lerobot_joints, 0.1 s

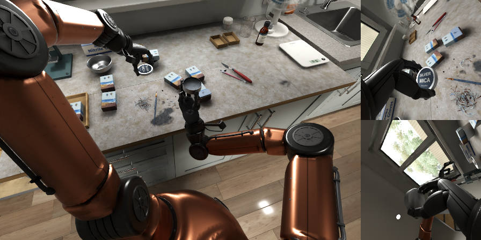R joints 2 84 39 111 -68 -95 136, 380 169 219, 0 0 100, 57 82 0, 46, tips 12 9 105, 20 68 105, 6 68 105, -9 36 47. L joints 33 9 3 102 15 33 -57, 457 401 150, 0 0 -100, -98 19 0, 53, tips 13 -6 104, 20 -73 105, 6 -71 105, -9 -37 46. Torso joints 90. Camera 45 33 568, 51 26 -82, 46 -89 0
{"right_j1.pos": 2.1, "right_j2.pos": 84.4, "right_j3.pos": 39.2, "right_j4.pos": 111.2, "right_j5.pos": -68.5, "right_j6.pos": -94.9, "right_j7.pos": 136.4, "right_grip.pos": 57, "right_thumb_x.pos": 11.7, "right_thumb_y.pos": 9.2, "right_thumb_z.pos": 104.5, "right_index_x.pos": 20.1, "right_index_y.pos": 68.1, "right_index_z.pos": 105.4, "right_middle_x.pos": 5.8, "right_middle_y.pos": 67.6, "right_middle_z.pos": 105.2, "right_ring_x.pos": -8.7, "right_ring_y.pos": 36.4, "right_ring_z.pos": 46.9, "left_j1.pos": 33.1, "left_j2.pos": 9.0, "left_j3.pos": 3.3, "left_j4.pos": 102.0, "left_j5.pos": 14.8, "left_j6.pos": 33.0, "left_j7.pos": -57.0, "left_grip.pos": 66, "left_thumb_x.pos": 12.7, "left_thumb_y.pos": -6.1, "left_thumb_z.pos": 104.4, "left_index_x.pos": 19.7, "left_index_y.pos": -72.8, "left_index_z.pos": 105.5, "left_middle_x.pos": 5.5, "left_middle_y.pos": -71.2, "left_middle_z.pos": 105.0, "left_ring_x.pos": -8.6, "left_ring_y.pos": -36.8, "left_ring_z.pos": 46.5, "t1.pos": 90.0}

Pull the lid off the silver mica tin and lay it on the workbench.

{"right_j1.pos": 2.0, "right_j2.pos": 84.4, "right_j3.pos": 39.2, "right_j4.pos": 111.2, "right_j5.pos": -68.5, "right_j6.pos": -94.9, "right_j7.pos": 136.4, "right_grip.pos": 38, "right_thumb_x.pos": 13.5, "right_thumb_y.pos": 27.9, "right_thumb_z.pos": 102.3, "right_index_x.pos": 18.4, "right_index_y.pos": 58.1, "right_index_z.pos": 104.4, "right_middle_x.pos": 5.6, "right_middle_y.pos": 60.3, "right_middle_z.pos": 104.3, "right_ring_x.pos": -8.6, "right_ring_y.pos": 36.3, "right_ring_z.pos": 47.0, "left_j1.pos": 37.3, "left_j2.pos": 16.0, "left_j3.pos": 2.9, "left_j4.pos": 96.1, "left_j5.pos": 18.9, "left_j6.pos": 31.9, "left_j7.pos": -63.0, "left_grip.pos": 47, "left_thumb_x.pos": 13.3, "left_thumb_y.pos": -24.4, "left_thumb_z.pos": 102.5, "left_index_x.pos": 18.5, "left_index_y.pos": -61.8, "left_index_z.pos": 105.2, "left_middle_x.pos": 5.5, "left_middle_y.pos": -64.2, "left_middle_z.pos": 104.1, "left_ring_x.pos": -8.6, "left_ring_y.pos": -36.9, "left_ring_z.pos": 46.5, "t1.pos": 90.0}
